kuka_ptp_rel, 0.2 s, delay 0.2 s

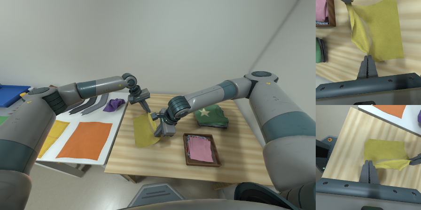R joints 83 34 -101 136 66 -66 14, 421 -35 112, 8 34 -94, 100 1 9, 1. L joints 79 24 -90 90 -88 69 -115, 614 3 93, -8 -34 -94, -4 94 -34, 2. Torso joints 735. Base. Camera 136 -9 660, 68 -8 -73, -11 -99 0

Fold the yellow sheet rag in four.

R: PTP_REL {A1 -1.80, A2 3.50, A3 -1.16, A4 -0.43, A5 -1.58, A6 2.83, A7 -3.61}
R: GRIP(2.5)
L: PTP_REL {A1 -1.46, A2 -0.86, A3 0.52, A4 -0.91, A5 -0.38, A6 -2.08, A7 -0.35}
L: GRIP(3.1)
